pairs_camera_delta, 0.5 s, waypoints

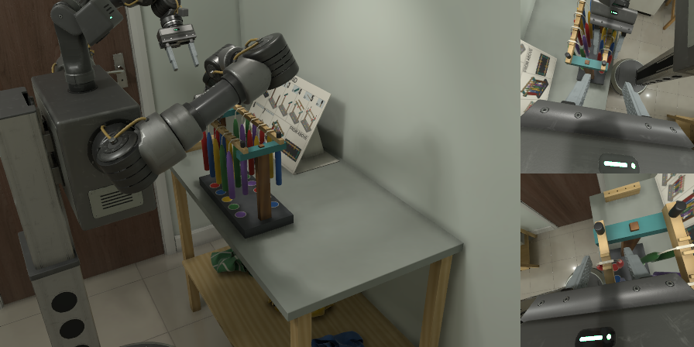R -160 -167 1645, -24 42 88, 89 -25 37, 58. L -233 -340 1678, 32 94 -11, -90 26 -36, 58. Base. Camera 904, -4 -87 -48

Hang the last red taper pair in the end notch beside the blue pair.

R: position x=+8 y=-25 z=-37 | L: position x=+0 y=+0 z=+0 | base forward=+0 left=+0 turn_left=+0.0
